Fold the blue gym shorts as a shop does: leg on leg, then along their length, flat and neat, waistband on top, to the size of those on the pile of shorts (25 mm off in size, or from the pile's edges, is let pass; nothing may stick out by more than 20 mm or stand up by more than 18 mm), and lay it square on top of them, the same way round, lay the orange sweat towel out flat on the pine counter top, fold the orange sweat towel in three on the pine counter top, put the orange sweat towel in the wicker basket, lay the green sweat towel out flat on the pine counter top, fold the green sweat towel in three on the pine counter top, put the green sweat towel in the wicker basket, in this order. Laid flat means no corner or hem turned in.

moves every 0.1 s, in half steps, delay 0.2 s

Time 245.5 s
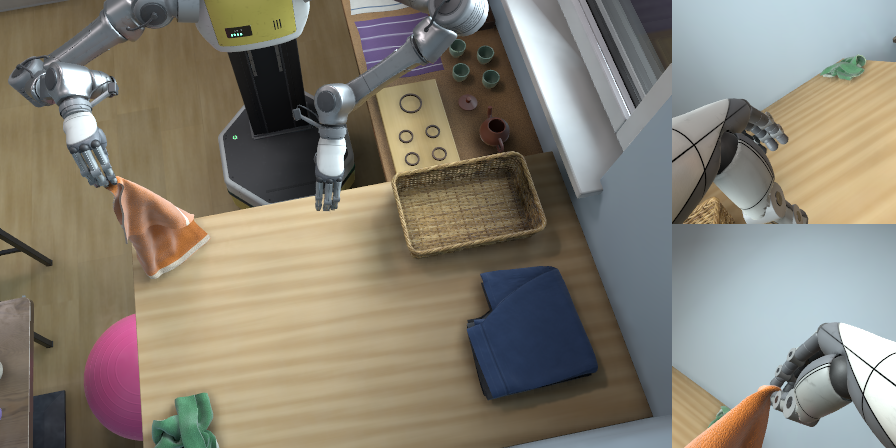C568 R362776390523573436526432432000t518545633i526562636m507560635r489556631e287811482 L474829403484596478496521598080t511498634i525401635m506401635r489400631e553745470

R528472496498480498500t501513495 L519482494502502520500t500501500i499501500m500501501
R530470498498480498500t501513495 L519482494502502520500t500497500i500503500m500502500e525506530
R530472498498480498500t501512495 L519482494502502520500t500500499i501500500m500501500
R530472498498478498500t501512495 L517480492503502522500t500499500i500501500
R530474498498478498500t501512495 L517480492503502522500t500500499i500498500
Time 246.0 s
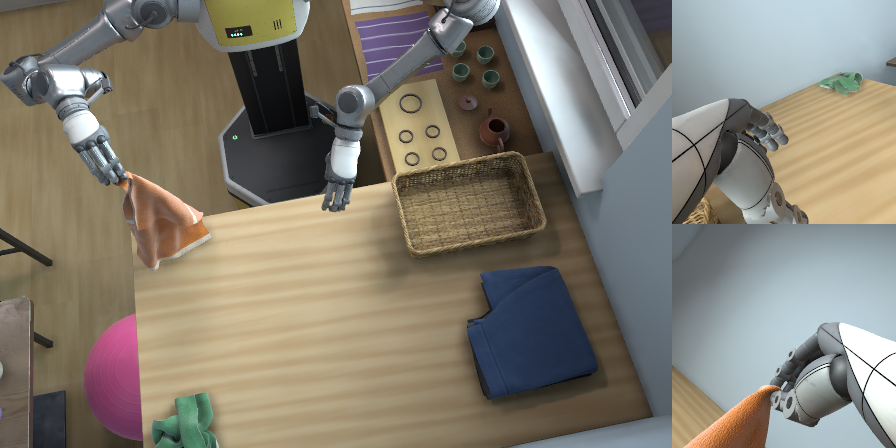C568 R369769388535572440536431437000t518545633i525561636m507560635r489556631e286804478 L478824400467593481494518598077t511497634i525404635m506402636r489401631e561747478

R531474500498478500500t501512496 L517480492501502522500t500499500r500501500
R533476499498478500500t501512496 L514480491501502524500t500501500i500499500
R533480501500476498500t501512496 L512480491503504524500t500499500
R533480501500476498500t501512495 L512478491503504524500i500501500m500501500
R533482501500476498500t501512495 L509478492503502524500
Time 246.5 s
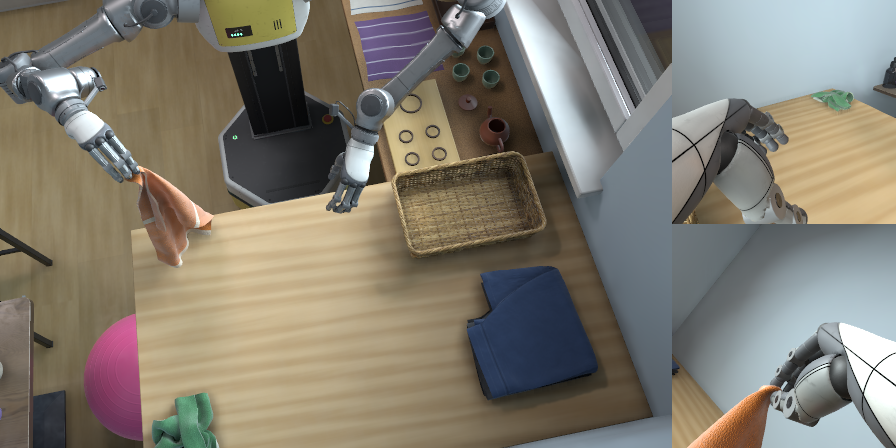C568 R378763387546571448548430447000t518545633i526562636m507560635r489556631e286796474 L481819398449584484493514599078t511497634i525402636m506402636r489402631e567751486

R533482503500476498500t501512495 L508478490503502524500
R533482503500476498500t501512495 L508480490503504524500r500501500
R533482503500476500500t501512496 L506480491501504524500
R533482501500476500500t501512496 L506478491501504524500
R533484501500476500500t501512496 L504478491503506524500
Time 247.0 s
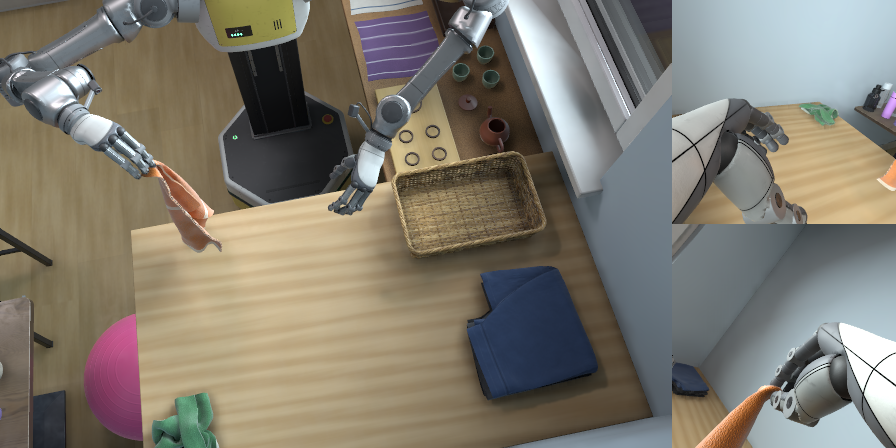C568 R387759387558571459558429459000t518545633i525562636m507560635r489556631e288790468 L482813395431572489494510599076t511495634i525403635m506403636r489402631e571756490

R533484503500476498500t501512495 L504480491503506524500t500499500i500501500
R533484503500476498500t501512495 L504480491503506524500
R533484503500478500500t501512495 L504480491503504524500m500501500r500501500
R533484503498478500500t501512496 L502478491503504524500
R533486503500478498500t501512496 L500478492503506522500
